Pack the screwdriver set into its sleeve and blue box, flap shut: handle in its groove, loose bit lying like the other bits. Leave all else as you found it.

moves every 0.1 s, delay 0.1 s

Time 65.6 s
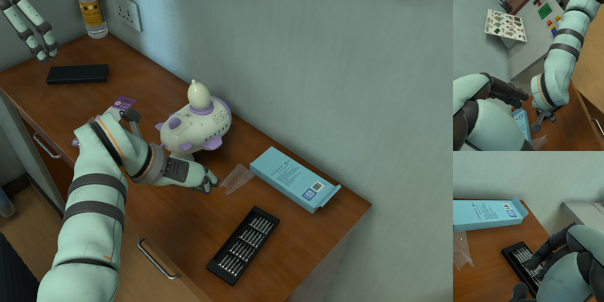C547 R487644359506595530599499485010t515524591i514556592m506537562e460601274 L435575363500600501411500546081t513510603i518411604m503411605e383542441

R453499527493489501500e500502533
R454501527494490501500
R455504527494492501500
R455508527494494501500
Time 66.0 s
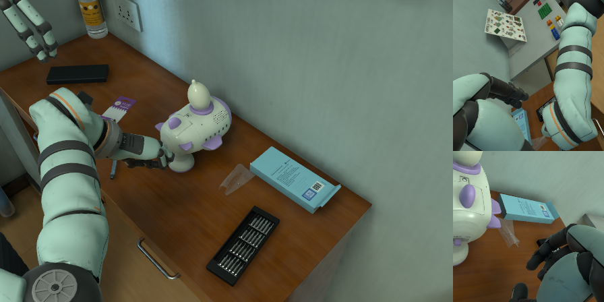C547 R466644371501598521600499502010t515524591i514556592m506537562e460601288 L435575364500600500411500546081t513510603i518411604m503411605e383542441

R456512528494497500500
R458516528494499500500
R461519527495501500500
R466524523496501500500
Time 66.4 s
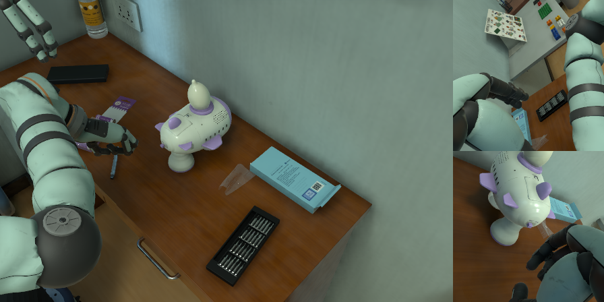C547 R447650383499599511600500508010t515524591i514556592m506537562e454605308 L435575364500600501411500546081t513510603i518411604m503411605e383542441

R474526517497501500500
R485523509
R494516502
R498508499
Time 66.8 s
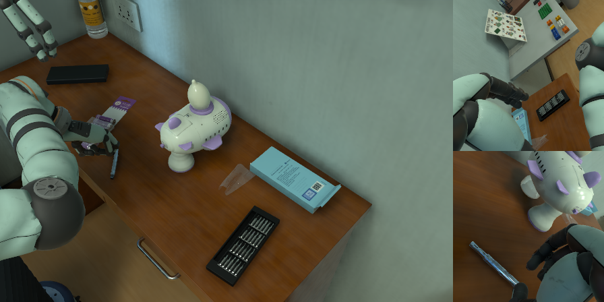C547 R436662391499600506600500505010t515524591i514556592m506537562e445611320 L435575364500600500411500546081t513510603i518411604m503411605e383542441

hold
hold
hold
hold
hold
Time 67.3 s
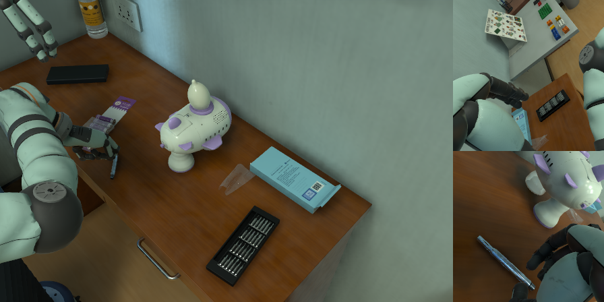C547 R436664391499600506600500506010t515524591i514556592m506537562e444612320 L435575364500600500411500546081t513510603i518411604m503411605e383542441

R500499498
hold
R500498498
hold
hold
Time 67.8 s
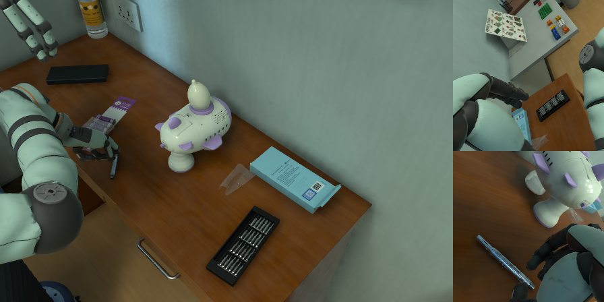C547 R436664391499600507600500506010t515524591i514556592m506537562e445612320 L435575364500600500411500546081t513510603i518411604m503411605e383542441

R503502502
R507505505500500499500
R510508506
R511510507
